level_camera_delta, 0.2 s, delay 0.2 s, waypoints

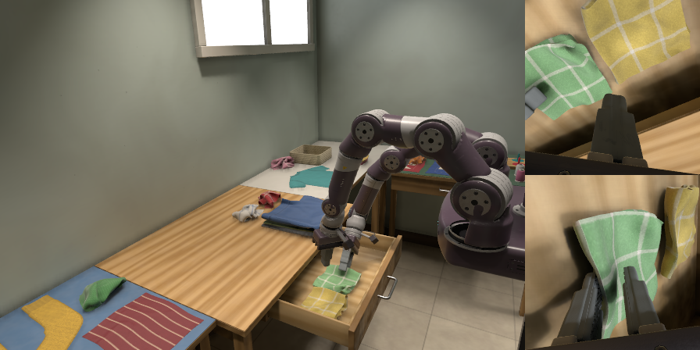R 255 775 1129, -38 71 -60, -38 -71 -60, 24. L 167 664 1016, -11 98 14, -95 -6 -30, 0. Base. Camera 1485, -2 32 95, 100 7 0

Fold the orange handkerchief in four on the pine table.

R503500505500500500500 L500500499500500501500 B500500500
